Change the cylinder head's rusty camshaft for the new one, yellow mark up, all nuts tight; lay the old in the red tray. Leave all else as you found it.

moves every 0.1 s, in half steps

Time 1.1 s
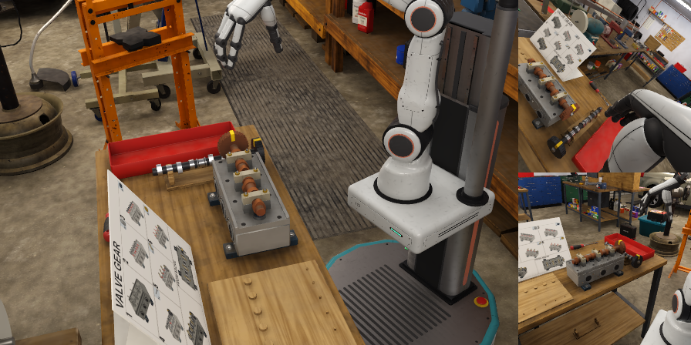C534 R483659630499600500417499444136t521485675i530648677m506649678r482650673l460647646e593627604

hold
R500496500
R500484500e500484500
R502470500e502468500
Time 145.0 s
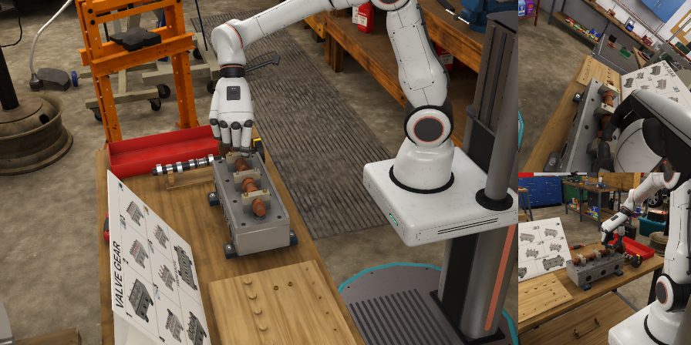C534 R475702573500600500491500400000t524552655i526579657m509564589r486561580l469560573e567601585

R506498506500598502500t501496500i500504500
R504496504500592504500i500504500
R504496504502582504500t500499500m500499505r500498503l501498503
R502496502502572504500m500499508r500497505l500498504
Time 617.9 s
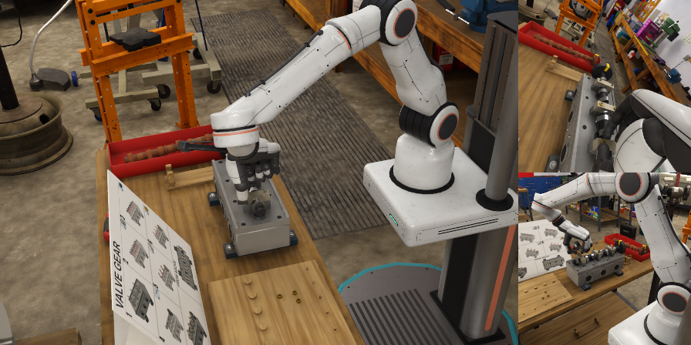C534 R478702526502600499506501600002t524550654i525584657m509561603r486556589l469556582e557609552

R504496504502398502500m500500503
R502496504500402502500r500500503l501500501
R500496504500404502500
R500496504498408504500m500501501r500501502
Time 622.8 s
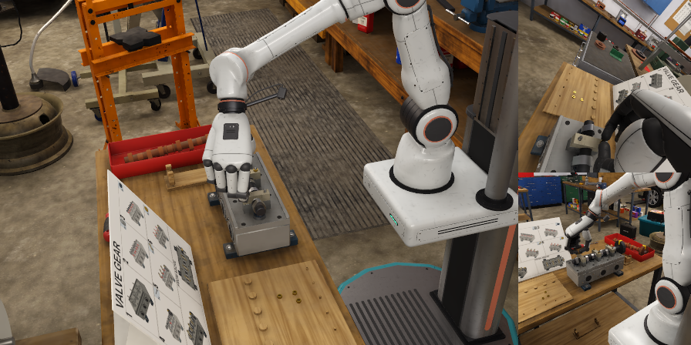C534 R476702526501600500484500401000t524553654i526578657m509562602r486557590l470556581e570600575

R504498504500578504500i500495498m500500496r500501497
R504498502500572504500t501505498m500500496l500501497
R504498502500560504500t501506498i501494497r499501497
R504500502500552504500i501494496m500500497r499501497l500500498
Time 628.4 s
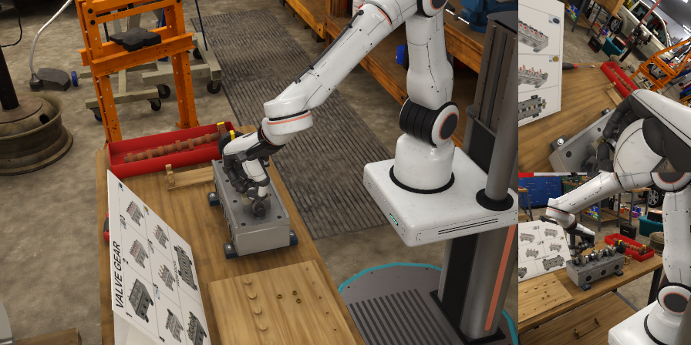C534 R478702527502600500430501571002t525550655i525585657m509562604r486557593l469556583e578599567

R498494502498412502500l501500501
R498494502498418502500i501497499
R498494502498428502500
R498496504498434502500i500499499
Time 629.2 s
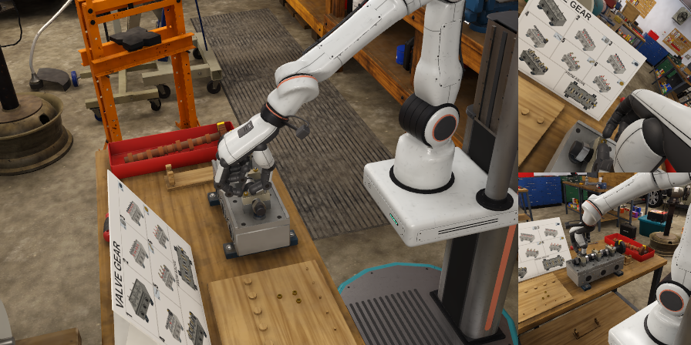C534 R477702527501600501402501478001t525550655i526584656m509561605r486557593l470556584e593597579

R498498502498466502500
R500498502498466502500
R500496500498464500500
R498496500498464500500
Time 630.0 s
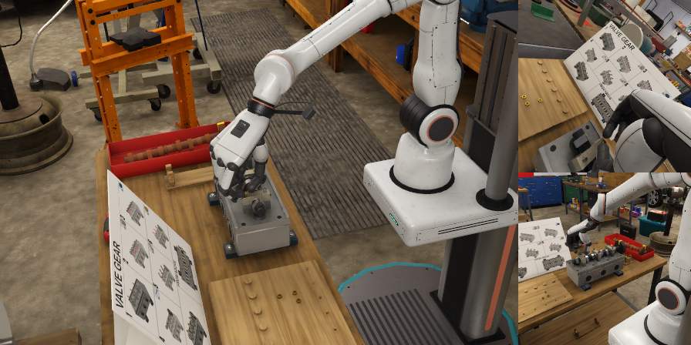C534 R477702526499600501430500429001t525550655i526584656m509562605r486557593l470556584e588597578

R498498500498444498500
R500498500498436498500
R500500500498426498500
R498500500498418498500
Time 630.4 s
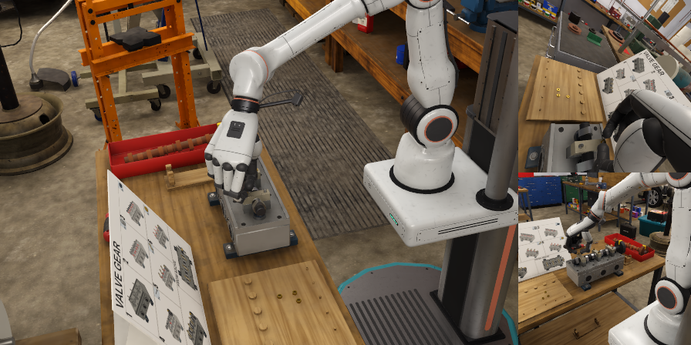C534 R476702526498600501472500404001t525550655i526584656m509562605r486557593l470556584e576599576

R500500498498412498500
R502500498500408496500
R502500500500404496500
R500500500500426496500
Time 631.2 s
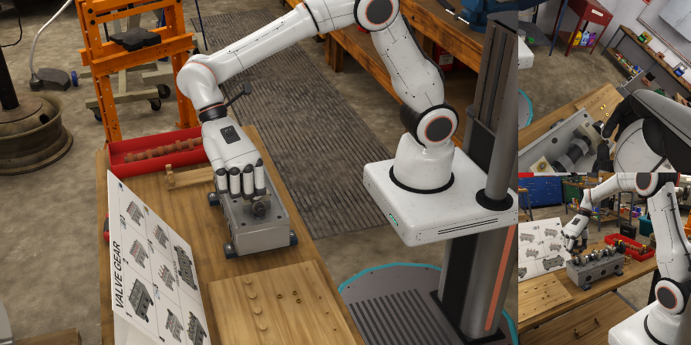C534 R476702525499600499553500415001t525550655i526584656m508561605r486557593l470556584e551608571

R502498502500502498500t500505500i500495500
R502498502500506500500m501500500
R502498502500512500500
R502498502500520500500t500499500i500495500
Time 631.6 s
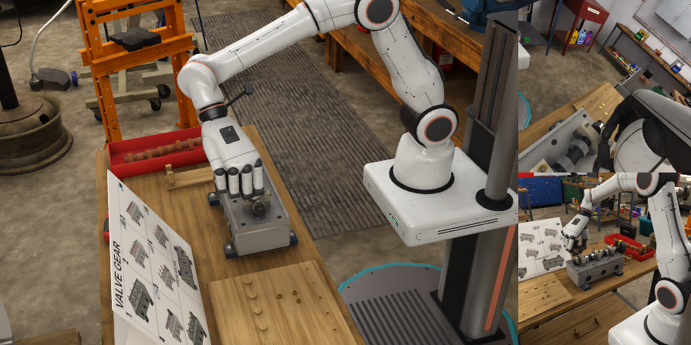C534 R476702525500600500549500413000t524553655i526580657m509561605r486557593l470556584e552607571

R502498502500532500500i500495500
R502498502500544500500t500501499i500499499
R500498504500564502500t500504498i500498498m500500498r500500498l500500498
R500500506500582504500m500500496r500500496l500500497
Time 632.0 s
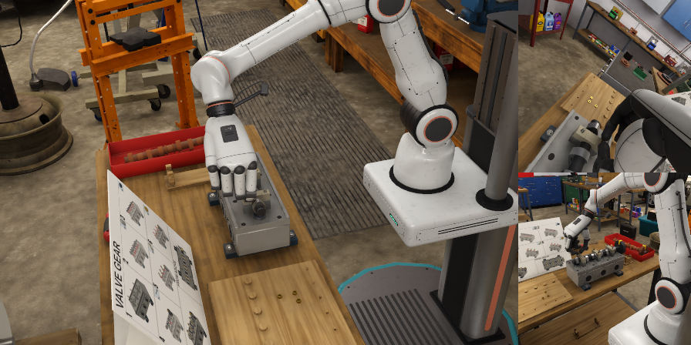C534 R476702525501600500517500401000t524552654i526578656m509561605r486557593l470556584e560603573

R502498506498588504500t500505499i500497499l500500497
R504498504498586504500t501505499m500500496r499501497l500501497
R504498504500578504500r499501497
R504498502500568504500i501496498m500501497
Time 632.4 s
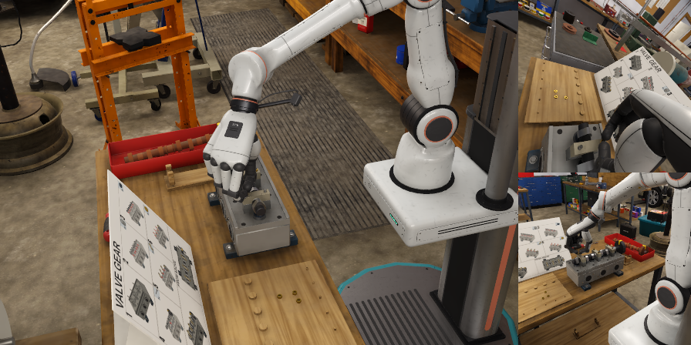C534 R476702526501600500455500411000t524553655i526579657m509562600r486558589l469557580e579598576

R504500502502562504500
R504500502502552502500t502506497i501495497m500500498r500501498l501500498
R504500502500546502500i501494497m500500498r500501497
R504500502500542504500
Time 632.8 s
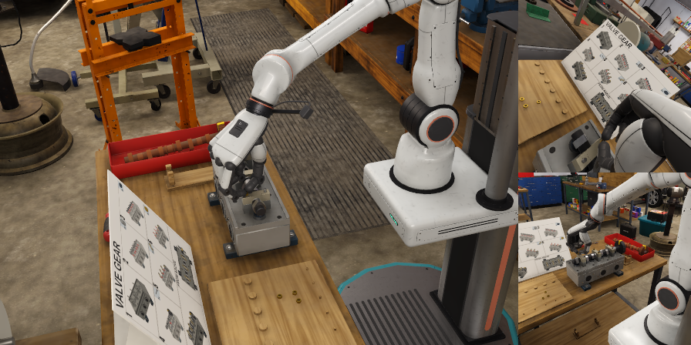C534 R476702527501600499422500437000t524553655i526579657m509562597r486558586l470557578e589597578

R504500500502538502500t501508497i501493497m500500497r500501498l500501498
R504500500502534502500
R504500500502532502500t501509496i501492496m500501497r500501497l500501498
R504500500502534502500i502491495m500501497l501500498
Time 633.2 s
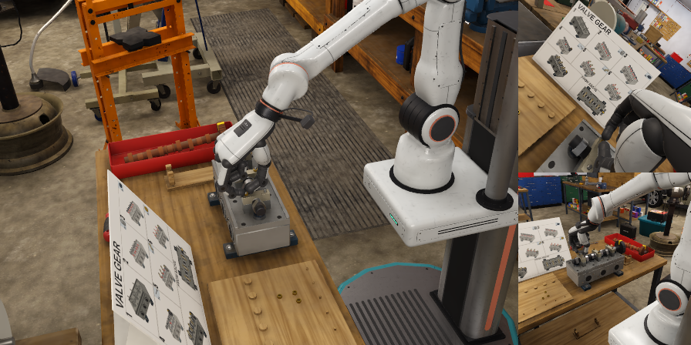C534 R477702527500600499408500461000t524554655i526579657m509562594r486559584l469558576e593597579

R502500502502534500500
R502500502502536500500t502510495i502489494m500500498r500501498l500501498
R502500500502540500500
R504500500502544500500m500501498r499502498l500501498
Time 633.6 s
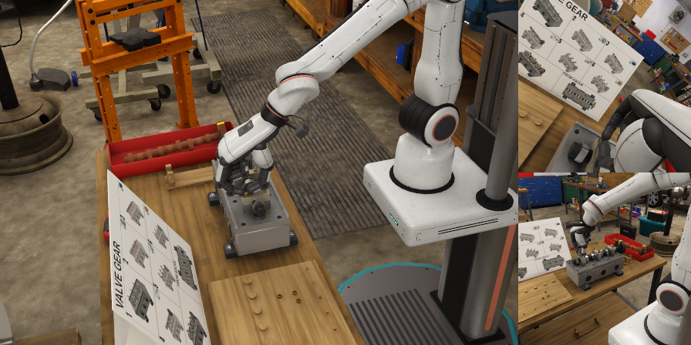C534 R477702527501600499401500488000t524554655i526579657m509563591r486560581l469559574e593597579

R504500500502550500500
R504500500502558500500
R504500500502570500500
R506500498502578500500
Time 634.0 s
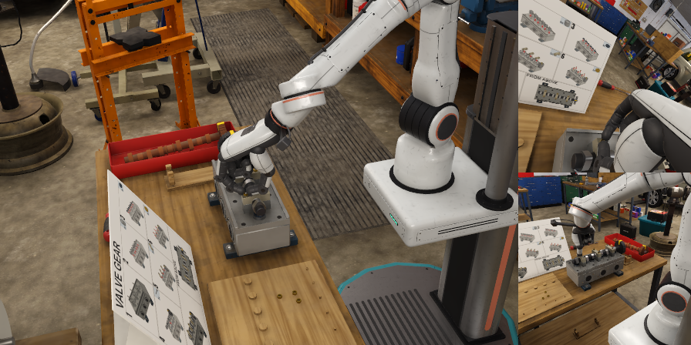C534 R477702527501600499406501533000t525554655i526579657m509564590r485561580l469559573e588597576

R506500496502582500500
R504502496502584500500
R504502496502588498500
R504502496502590498500
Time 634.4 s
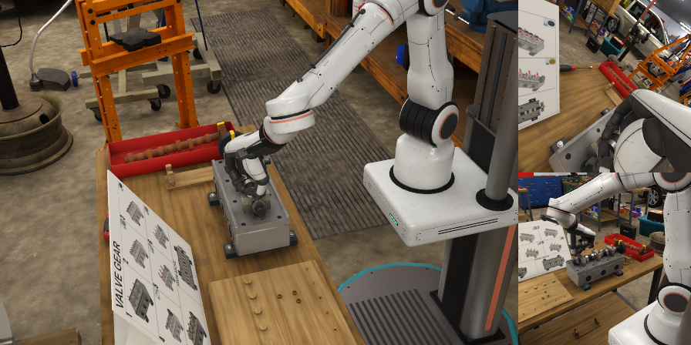C534 R478702527499600499444501583000t525555655i526579657m509564590r485561580l469559573e575600564

R502502496502592498500
R502502496500596498500
R500502496500598498500
R500502496500602498500
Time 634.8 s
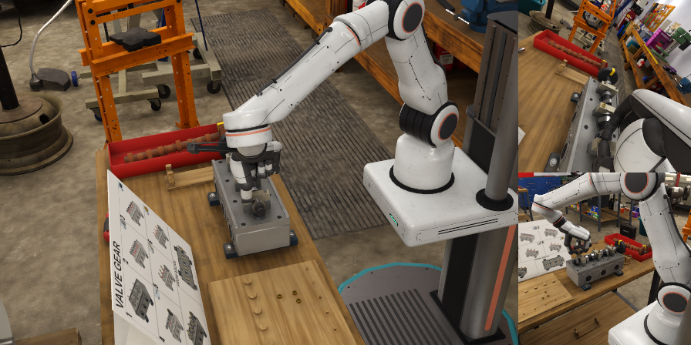C534 R478702526499600500514501599000t525554655i526579657m509564590r485561580l469559573e558608552

R500502496500602498500
R498502498498602498500
R498500498498604498500
R498500500498600498500
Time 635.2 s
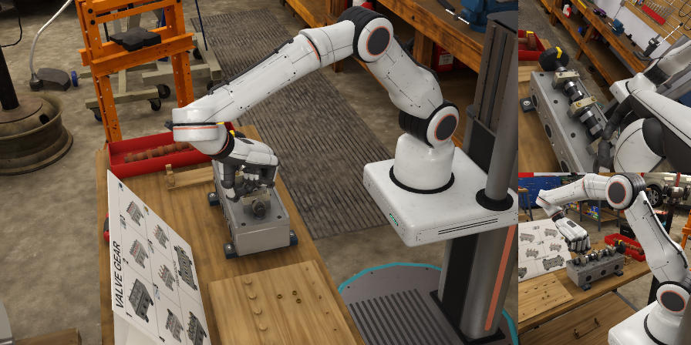C534 R478702525500600500580500561000t525554655i526579657m509564590r485561580l469559573e543618551

R498500500498596500500
R500500500498592500500
R500500502496592500500
R500500502496584500500
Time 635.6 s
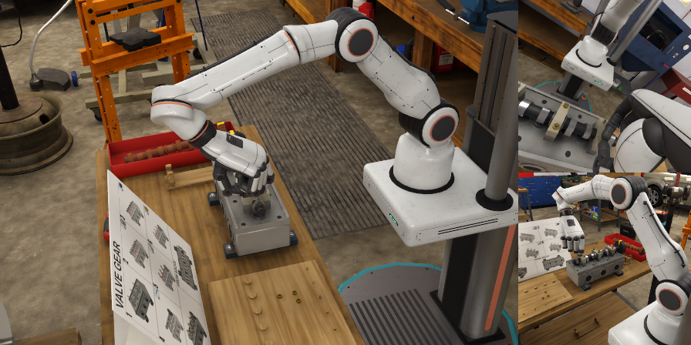C534 R477702525500600501600500493000t525554655i526578657m509564590r485561580l469559573e538619558

R500500502496550500500
hold
R502500502496502502500
hold
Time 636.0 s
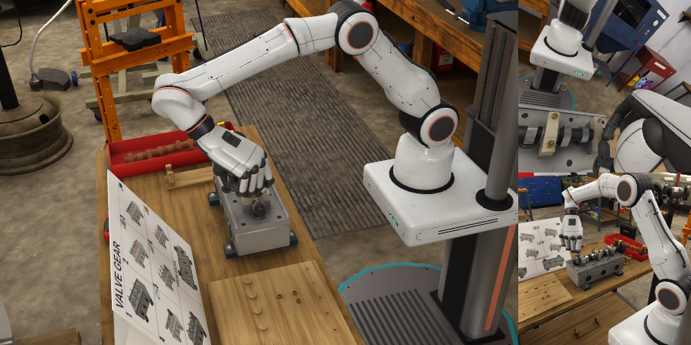C534 R477702525500600499596500471000t525554655i526578657m509564590r485561580l469559573e539617561

hold
R502500502500490500500t500507497i502492496m500500499r500500499
R502500502500476500500t500502499i501497499
R504500502500450500500t500499500i500501500m500500501r500500501
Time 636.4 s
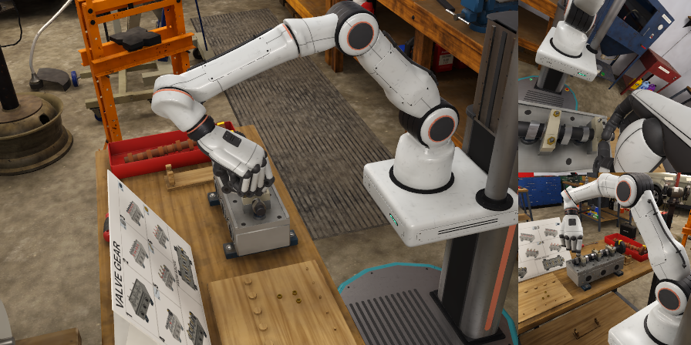C534 R477702525500600499598500479000t525554655i526578657m509564589r485561580l469559572e539618560

R504498502500426500500t500498500m500500501r500500501
R504498500502410500500t500498500i499503500
R504498500502402500500t500497500i499504500l500500501
R506500502504398500500i500504500m500498507r500500504l500499502
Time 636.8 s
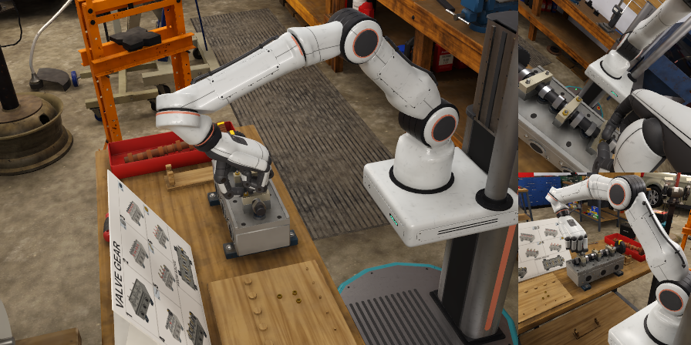C534 R478702525500600498591501542000t525552655i526581657m509564590r486561581l469559573e541619553

R504500504504396500500i500503500m500497510r500497508l501497507
R504498502504394500500m499498511r500498506l501498504
R504498502502394502500m499500508l501498507
R504496504502394502500m500500503r500500503l501499506
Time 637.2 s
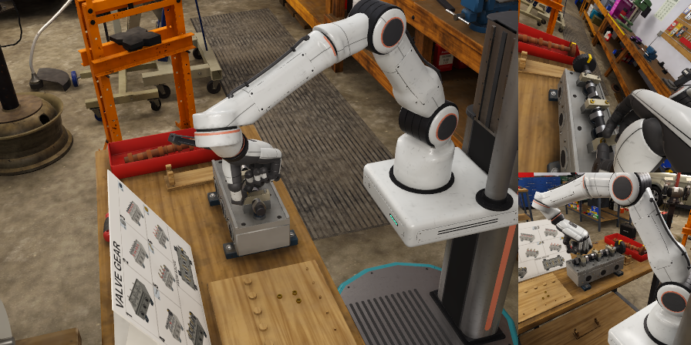C534 R478702525501600498533501594001t525550655i526584657m509561602r486559588l469556579e553611551

R502496506502396502500m500500503
R502496504502398502500m500500502r500500503
R502494504500402502500r500500503
R500494504500404502500r500499502
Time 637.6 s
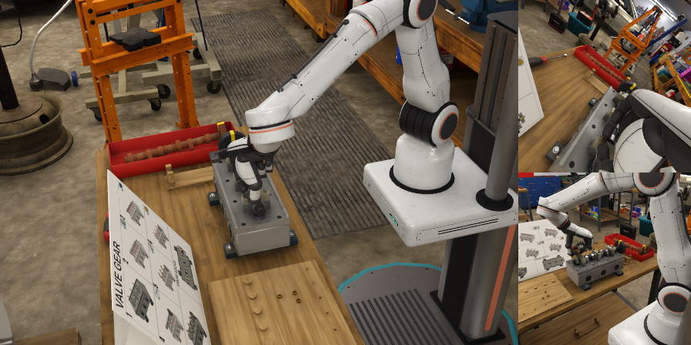C534 R478703526502600500458501591001t525550655i526584657m509561605r486559591l470555584e570602560

R500494504500408502500r500499502l500500501
R500494504498412502500
R498494504498414502500r500499501
R498494504498420504500l501500500
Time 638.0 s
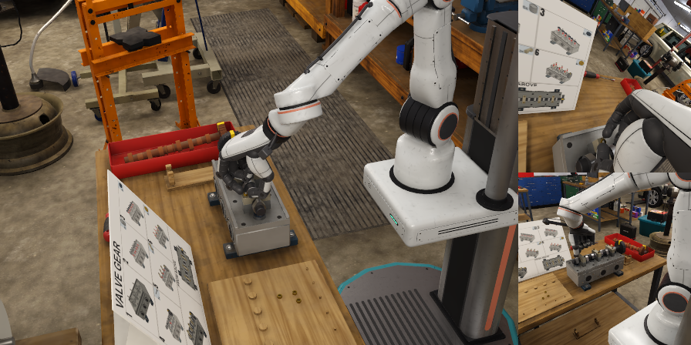C534 R478702527502600501410501544001t525550655i526584657m509561605r486558593l469555585e585597573

R498496502496426502500
R498496502496432502500
R498496504498444504500
R498496504498452502500
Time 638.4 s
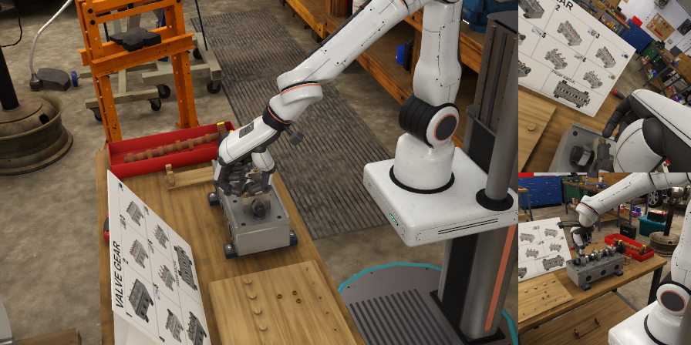C534 R477702527501600501400501495001t525550655i526584657m509561605r486557594l470555585e592597579

R498496502496458502500
R498496502496462502500
R500496502498464500500
R500498500498466500500
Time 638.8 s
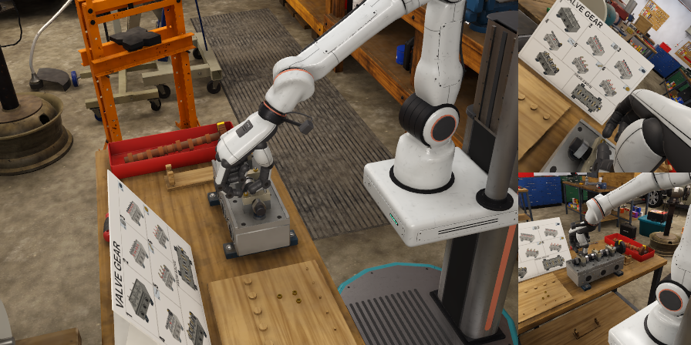C534 R477702527501600501406501466001t525550655i526584657m509561605r486557594l470555585e593597579

R498498500498466500500
R498498500498464500500
R498498500498462500500
R500498500498460500500
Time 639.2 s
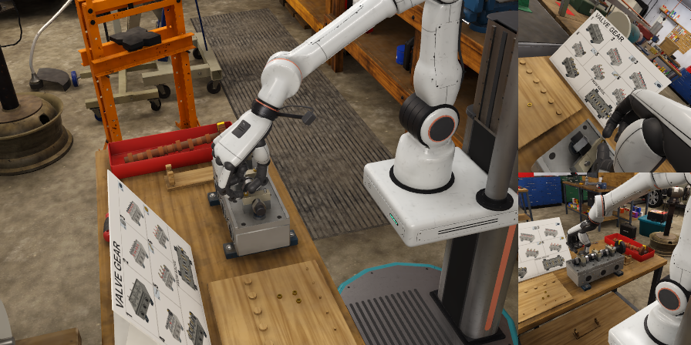C534 R477702526500600501419501441001t525550655i526584657m509561605r486557594l470555585e591597578

R500496500498456500500
R498498500498450500500
R498498500498444500500
R498498500498434498500
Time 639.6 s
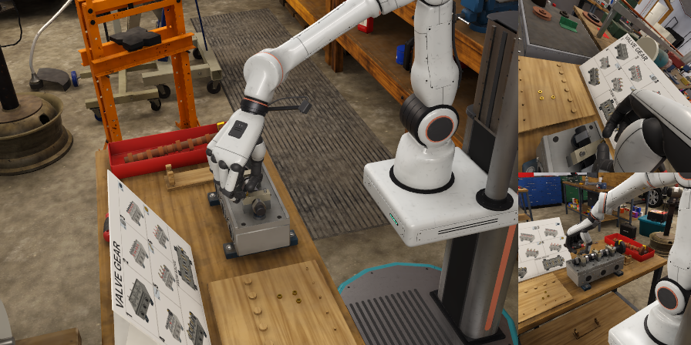C534 R476702526499600501446500416001t525550655i526584657m509561605r486557594l470555585e583597577

R500498500498426498500
R500500500498418498500
R500500500498410496500
R500502500500408496500
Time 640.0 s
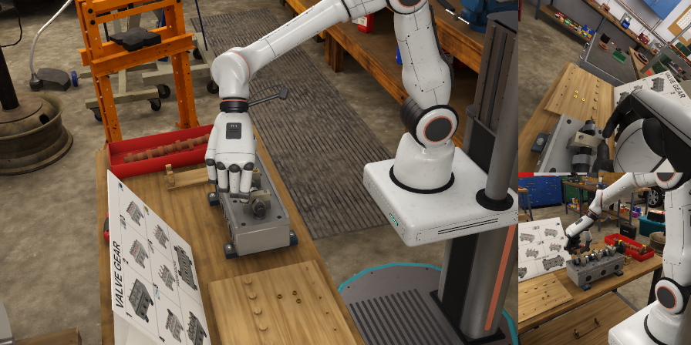C534 R477702526498600500496500400001t525550655i526584657m509561605r486557594l470555585e566601574

R500502498500406496500
R502500498500426496500
R500500500500466496500
R502500500502492496500
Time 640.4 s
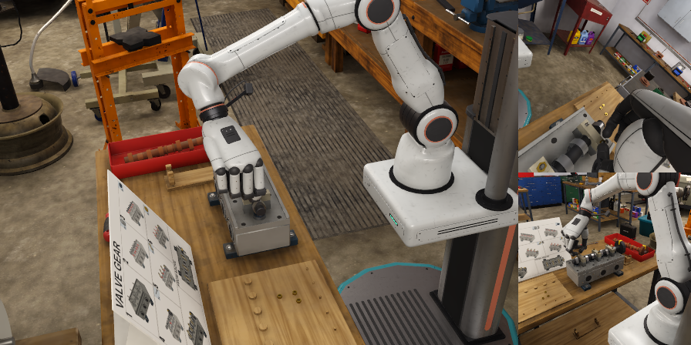C534 R476702525498600499553500415001t525550655i526584657m509561605r486557594l470555585e552607571

hold
hold
R500498502500502498500t499505500i500495500
R502498502500506500500
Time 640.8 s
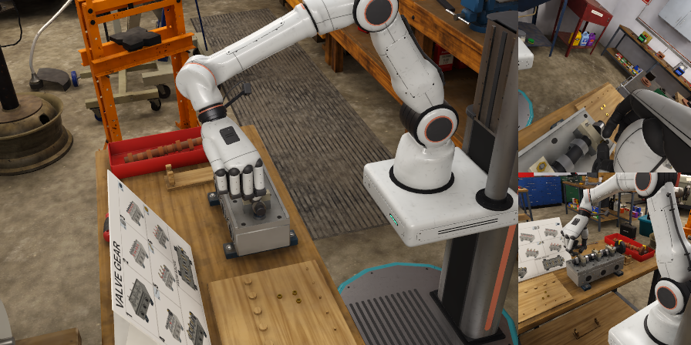C534 R476702525500600500553500415001t525550655i526584657m509561605r486557594l470555585e551608570

R502498502500512500500i501494500
R502498502500520500500t500499500i500494500
R502498502500532500500i501494499
R502498502500544502500t501502498i500498498
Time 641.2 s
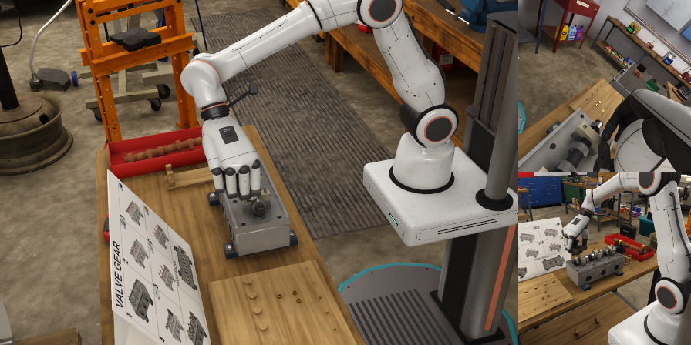C534 R476702525501600500539500408000t524552655i526578658m509561605r486557594l470555585e554606572

R500498504500564502500t501505498i501498498m500501498r500500497l500500498
R500498506498582502500t501506498i500497498m500500496r500500496l500500497
R502498506498588504500l501500496
R504498504500586504500m500500496r500501497l501501497
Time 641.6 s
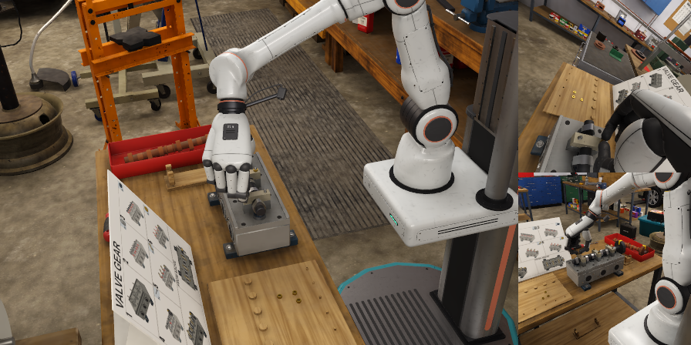C534 R476702526501600500483500401000t524553655i526578657m509562601r486557590l470555582e570600575

R504498504500578504500i501496498
R504498502500570504500
R504498502500560504500t501505498i501495497m500500498r500501498l500501498
R504498502502552504500t501506497i501494497m500500497r500501497l500501497
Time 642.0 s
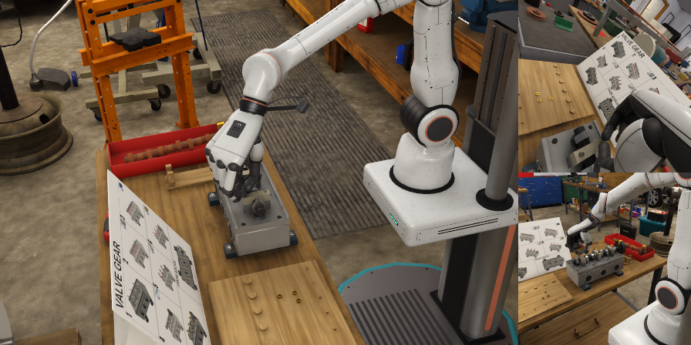C534 R476702526501600499435500424000t524554655i526578657m509562599r486558588l470557580e585597577

R504498500502546502500
R504498500502542502500t501507497i501493496m500500497r499501497l500500498
R504500500500538502500
R504500500500534502500t502508496i502492495m500501497r500501497l500500498
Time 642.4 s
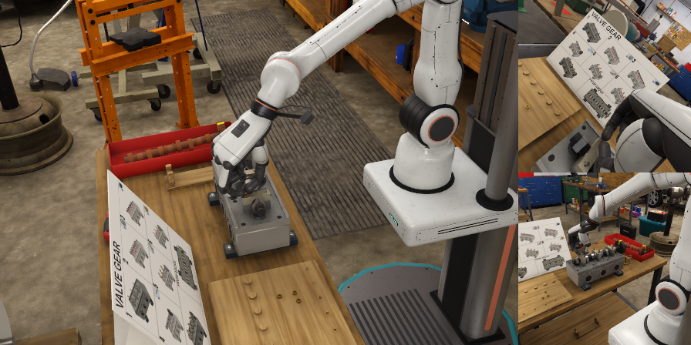C534 R476702527501600499414500450000t524554655i526578657m509562595r486559585l469557577e592597578

R504500500502532502500
R504500500502534502500t502509496i502490495m500501497r500501497l501501498
R504498500502534500500
R502498500502536500500t502510495i502489494m500500497r499501498l500501498
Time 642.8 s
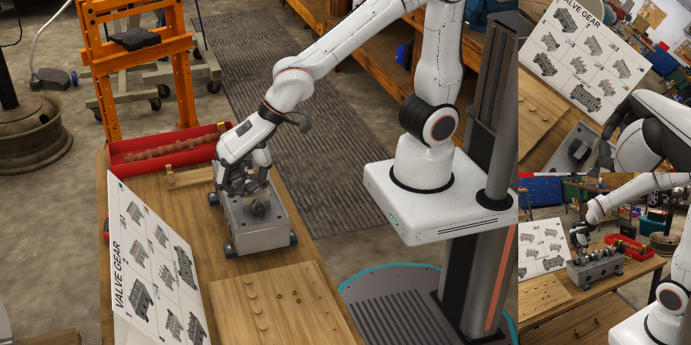C534 R477702527501600499404500473000t524554655i526579657m509563592r486560582l469558575e594597579

R502498500502540500500
R504498500502544502500m500501498r500501498l500501498
R504498500502550502500
R504498498502558500500
